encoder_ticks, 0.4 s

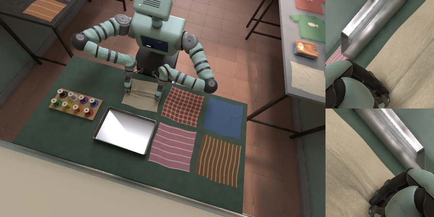R joints 111 55 -100 139 -164 98 -92, 443 -89 792, 0 1 -100, 100 0 0, 0, tips 13 37 101, 18 47 104, 4 51 104. L joints 81 58 -69 141 80 -119 138, 442 114 792, 0 0 -100, -100 0 0, 0, tips 14 -40 101, 17 -49 104, 3 -50 104. Torso joints 118. Base. Camera 960 219 1754, -42 -4 -91, -27 96 8
3313,2671,908,3627,182,3159,1003,0,13,37,101,18,47,104,4,51,104,2965,2711,1260,3655,2956,698,3614,0,14,-40,101,17,-49,104,3,-50,104,118,0,0,2048

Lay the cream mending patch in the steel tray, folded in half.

3321,2673,910,3632,190,3163,1000,0,14,48,96,17,38,100,4,45,102,2973,2714,1262,3658,2971,696,3617,0,15,-48,97,17,-39,100,4,-46,103,118,0,0,2048
